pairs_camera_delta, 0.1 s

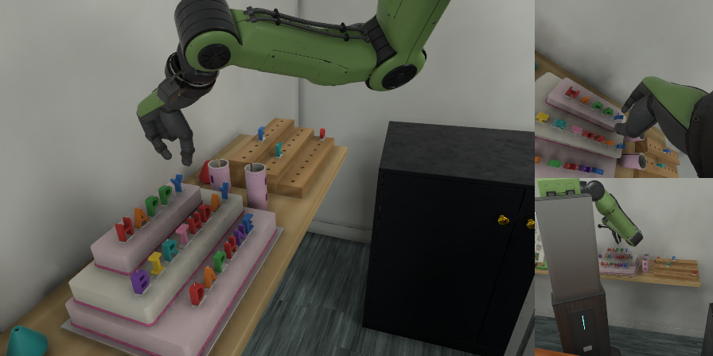R -145 -36 610, 11 77 63, -86 -24 45, 14, tips 15 26 124, 15 67 126, 7 44 71, -10 41 65. Base. Camera 478, -4 -88 -48

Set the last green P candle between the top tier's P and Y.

position x=+38 y=-21 z=-31 rotation rx=+0.0 ry=+2.5 rz=+0.6 grip=-1 thumb thumb_x=+0 thumb_y=+1 thumb_z=+0 index index_x=+0 index_y=+0 index_z=+0 middle middle_x=+0 middle_y=+0 middle_z=+2 ring ring_x=+0 ring_y=+0 ring_z=+1 | base forward=+0 left=+0 turn_left=+0.0
